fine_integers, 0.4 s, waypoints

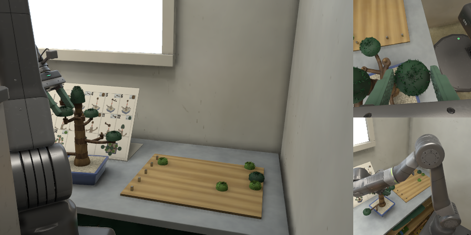R 456 99 272, -17 -58 -79, -96 28 0, 52. Base. Camera -518 -308 555, 95 5 -29, 6 -100 2
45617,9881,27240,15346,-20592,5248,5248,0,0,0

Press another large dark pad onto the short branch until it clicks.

45475,9646,26126,15325,-20570,5258,4262,-12,-2,-1
